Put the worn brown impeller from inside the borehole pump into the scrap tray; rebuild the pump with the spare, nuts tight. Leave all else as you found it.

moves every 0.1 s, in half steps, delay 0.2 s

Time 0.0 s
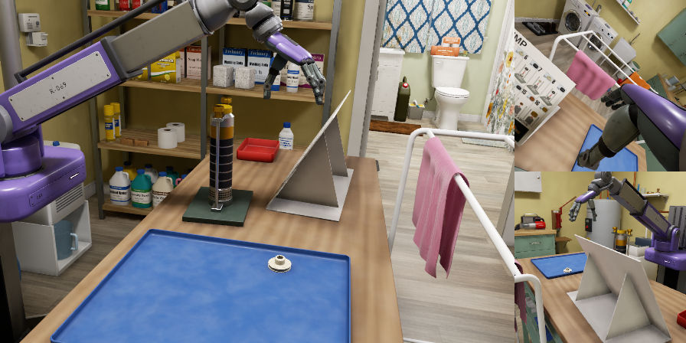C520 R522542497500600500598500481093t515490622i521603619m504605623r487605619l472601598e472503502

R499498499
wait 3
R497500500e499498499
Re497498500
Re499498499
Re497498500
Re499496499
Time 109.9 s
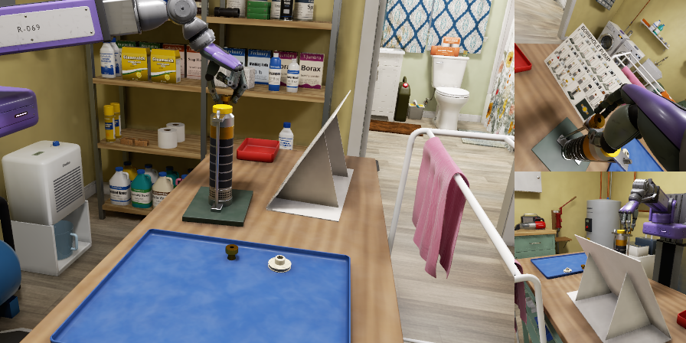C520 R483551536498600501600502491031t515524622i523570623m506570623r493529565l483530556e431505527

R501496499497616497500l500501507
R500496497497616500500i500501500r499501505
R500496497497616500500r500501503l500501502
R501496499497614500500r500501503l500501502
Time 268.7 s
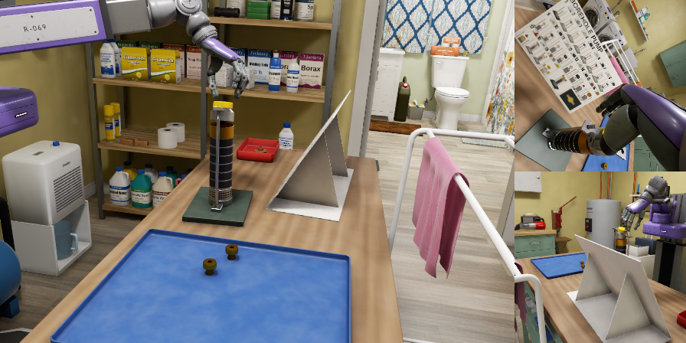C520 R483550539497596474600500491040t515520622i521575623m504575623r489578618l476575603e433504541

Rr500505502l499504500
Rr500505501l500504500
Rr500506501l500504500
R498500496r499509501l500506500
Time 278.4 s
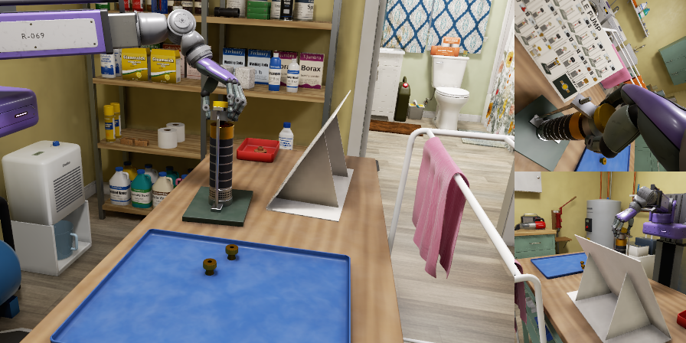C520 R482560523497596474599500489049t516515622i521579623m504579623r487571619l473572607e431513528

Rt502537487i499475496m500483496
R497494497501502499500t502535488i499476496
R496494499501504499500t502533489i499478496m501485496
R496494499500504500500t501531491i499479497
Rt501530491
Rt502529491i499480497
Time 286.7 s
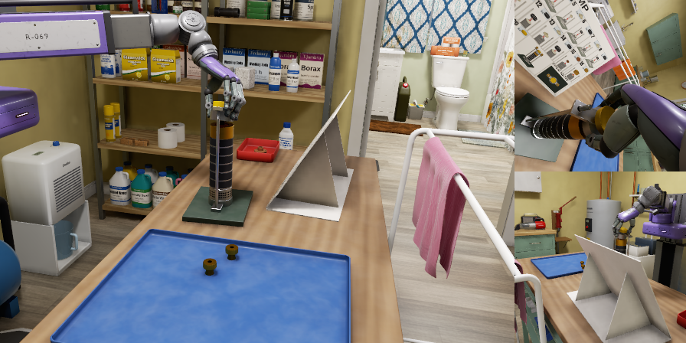C520 R482560524490593465594498467048t515516622i520580623m501579624r487571620l473573608e435513538

R496488499506496497500
R497492497507490493500
R497494497507490490500l500499500
R497494497504494493500
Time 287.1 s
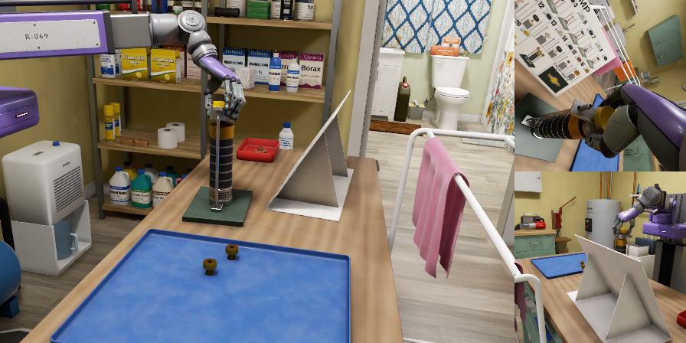C520 R482560524492594468595498470048t516516622i520580623m501579624r487571620l473573608e434513535

hold
hold
R497496500498500490500
R497496500500498486500
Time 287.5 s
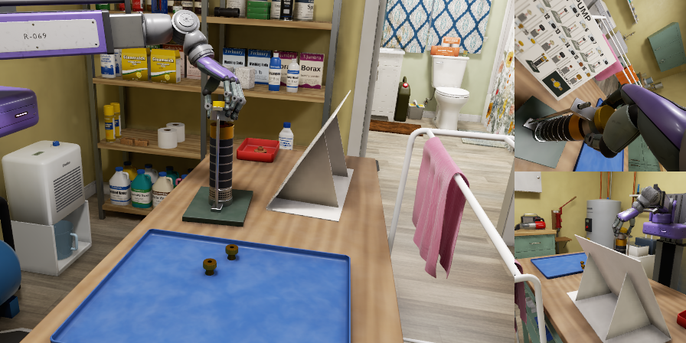C520 R482560524495595470597497474048t517516622i518580623m502579624r487570619l473572608e432513534

R497496500498498487500
hold
hold
R499496499498498490500
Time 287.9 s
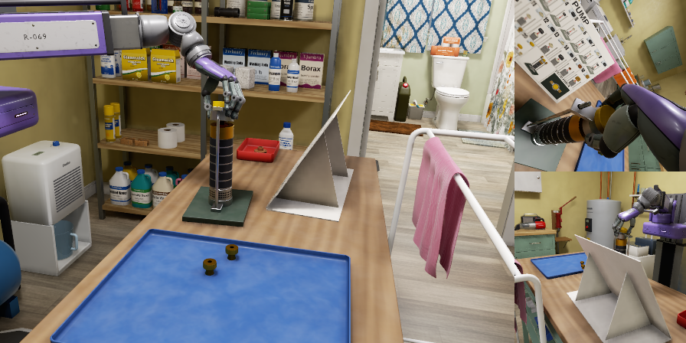C520 R482560524500595470597492475048t517517622i518580623m503580624r486571620l473573608e430514534

R499496499498498484500
R497496497497498486500
hold
hold
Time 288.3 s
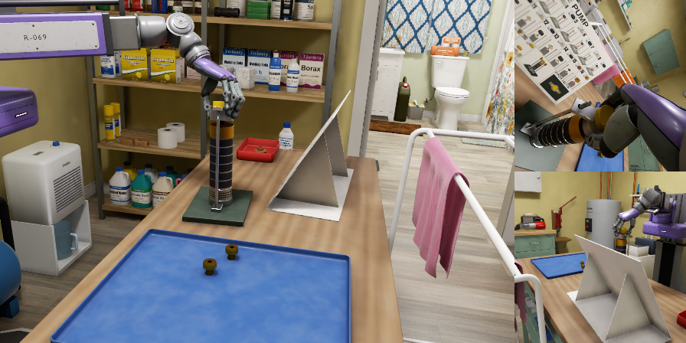C520 R482560524504595470596489476048t516516622i518579623m503580624r486571620l473573608e428515533

R501494496503498503500t505557466r502492498
R503494497507494510500
R503494497
hold
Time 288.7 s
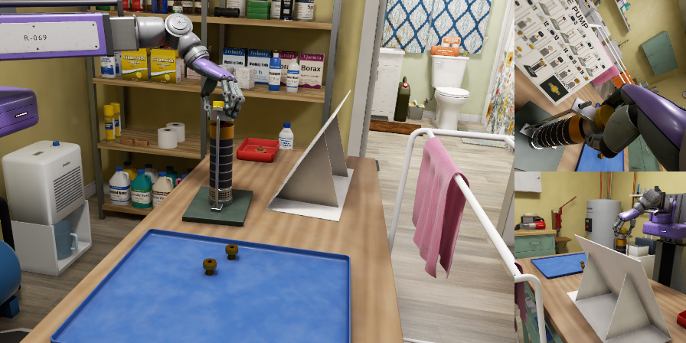C520 R482560524501596472597492477048t517516622i517579623m503579623r487571619l473572608e430514532

R500494497500500497500
hold
hold
R501496496504494501500
R503496494509490503500
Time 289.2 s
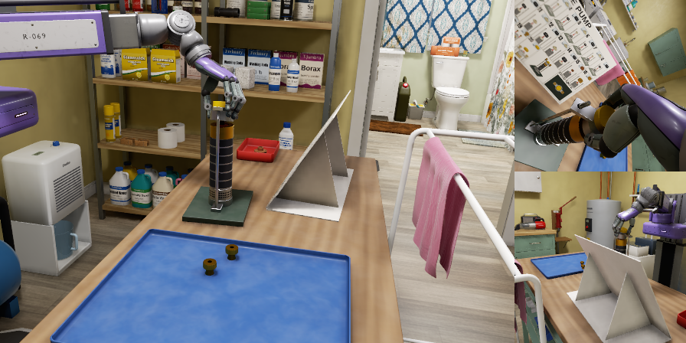C520 R482560524500596473598494479048t517516622i517579623m503579623r487570619l473572608e430514531

R504496496507492501500
R503496497t501557466m501478494r501495499
hold
hold
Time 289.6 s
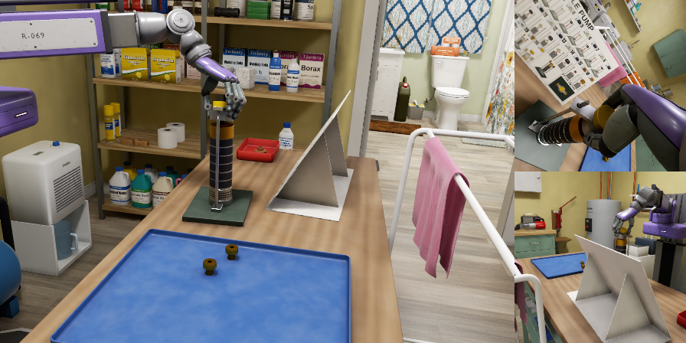C520 R482560524500597477599496483047t519516623i516578623m503578623r487569619l473572608e430513529

R503496497506494500500
R503494494510490501500t500557466i504460488m503479494r501496499
R503494494510492501500
Ri502462489m503480494r501497499
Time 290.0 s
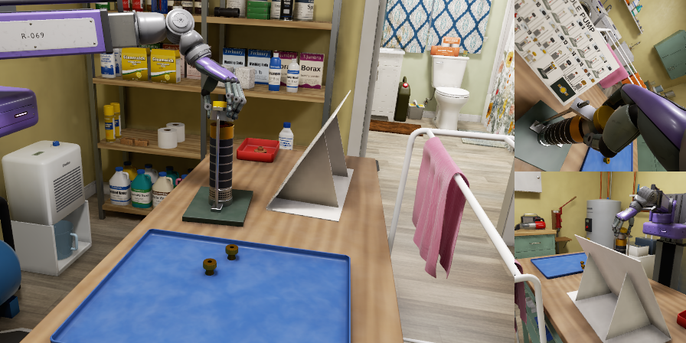C520 R482559524500598480599497486047t519516623i518577623m501577623r487569619l473572608e430512527

Ri494470492r501496499
Rt500558465i493472492m503479493r502492498
R503494491500498500500t502557466i497468490
R504496493503494500500
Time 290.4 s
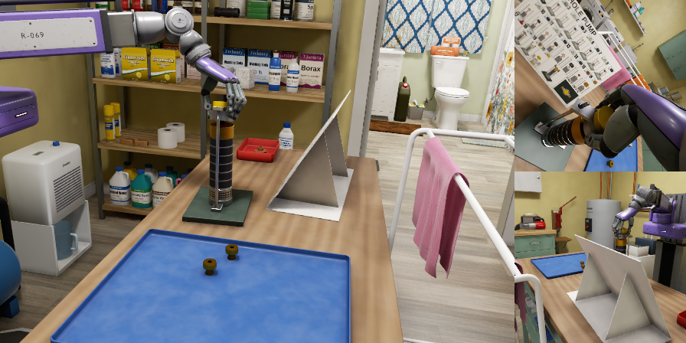C520 R482560524500598482599497487046t517516623i525575623m501578623r487571619l473572608e430512526

R503496494506490500500
R503496494508488500500
hold
hold
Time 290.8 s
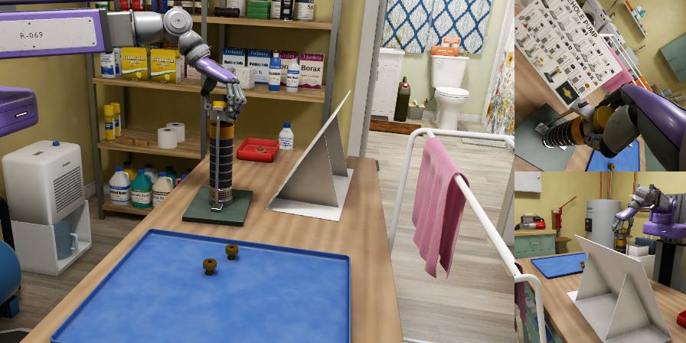C520 R482560524501599485600497492045t518516623i524575623m502578623r487570619l473572608e429512524

hold
R504496496504492501500
R504496496507488501500
R504496496506488500500
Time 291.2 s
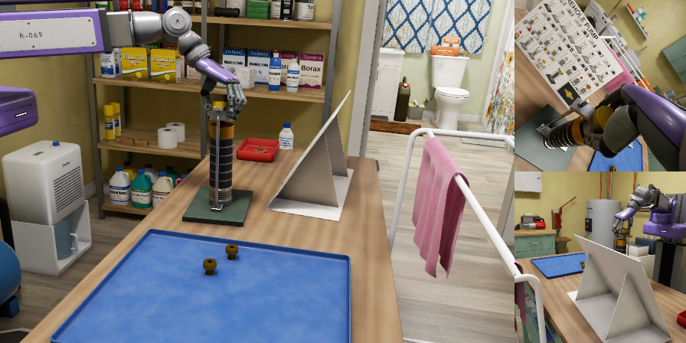C520 R482560524501599487600498494045t519516623i524574623m502577623r487570619l473572608e429512522

hold
R504496496503496500500t498557466
hold
hold
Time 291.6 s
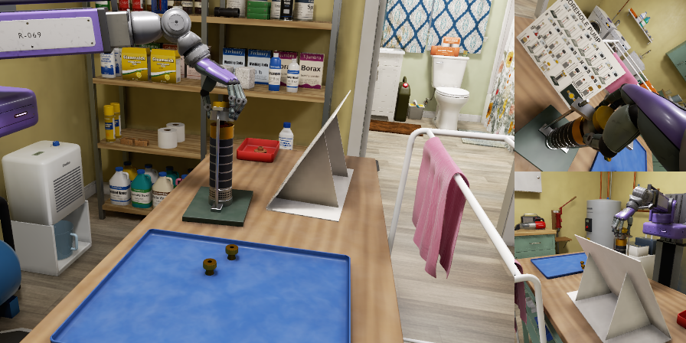C520 R482560524502599489600498497045t520516623i523574623m502577623r487570619l473572608e429512521

R504496496503492500500
R504496496507486501500
hold
hold
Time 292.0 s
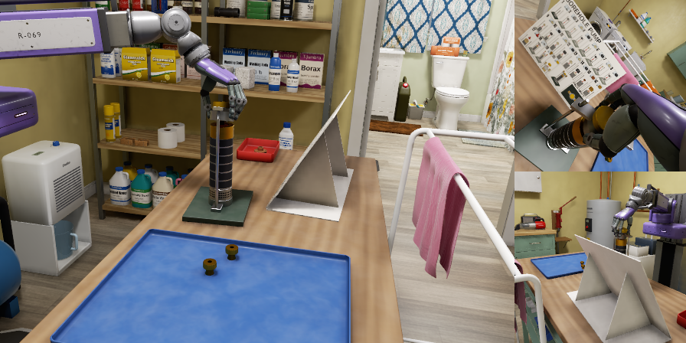C520 R482560524502600491600498500045t520516623i523574623m501577623r487570619l473572608e429512519

Rt496558466
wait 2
R504496496503490500500
R504496496506484500500
R504496496506486500500
hold
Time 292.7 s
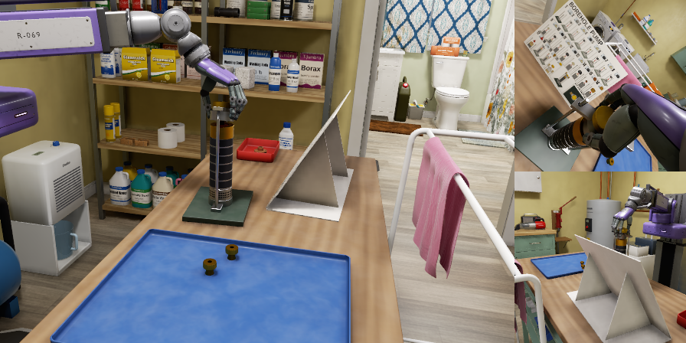C520 R482560524502600493600499504045t521515623i523573623m501577623r486569619l473572608e429512517

hold
R506496497504490501500
R506496497507484501500
R504496496506486500500r503491498
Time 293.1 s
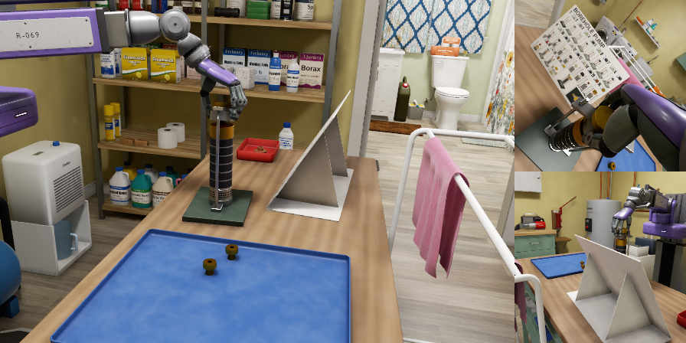C520 R482560524502600495600499506044t521515623i522573623m501577623r486569619l473572608e430512516

Rt504557465i498469489m502479493r501491498
hold
hold
hold
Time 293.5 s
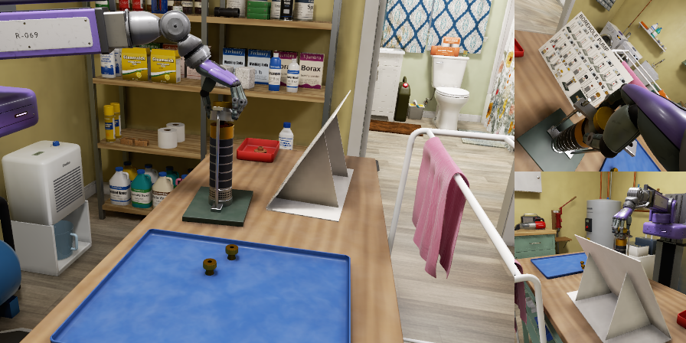C520 R482560525501600497599499512042t521516622i522570622m503576623r487571619l473572608e430512514

R503496494t498534489i498484496m500490497r501496499
R501496496500502500500t499500500i500501500m500501500r500501500
R500496497501502501500t499499500l500501500
R499498499i500501500m500501500r500501500
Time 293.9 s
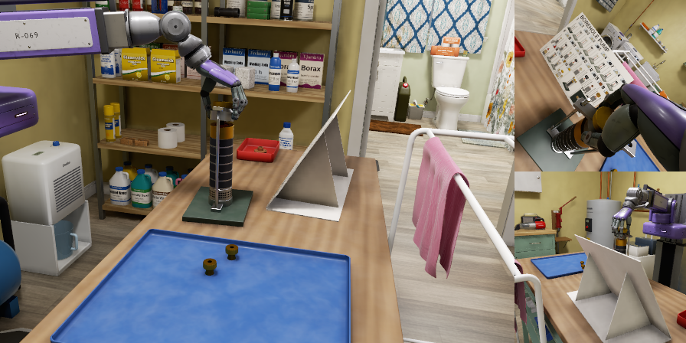C520 R482560525501600498599499513042t524516622i523570622m503575623r487570619l473572608e430512514

R497498497503500500500t499500499m500501500r500501500l500502500
Ri500501500m500501500r500502500l500502500
Rt498497499i500505500m500505500r500505500l500505499
Rt494494499i499511500m500508500r500509500l500509498
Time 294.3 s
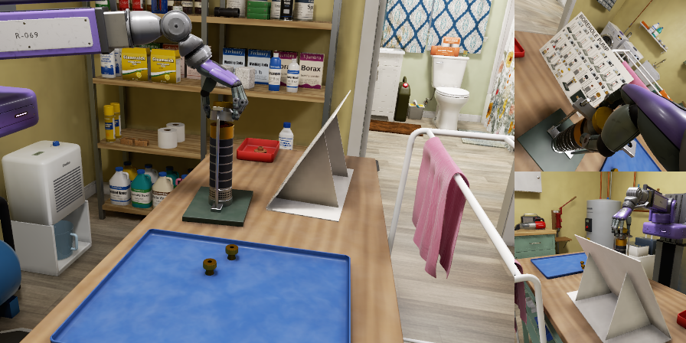C520 R482560525501600499599499513047t524513622i523572623m503577623r487572619l473574608e430512514

R499498499503500500500t491493500i498514500m500511500r500511500l500511498
Rt493495500i499513500m501511500r500512500l500509498
Rt497495501i499511499m501511500r501512500l500508498
Rt499496500l499507498
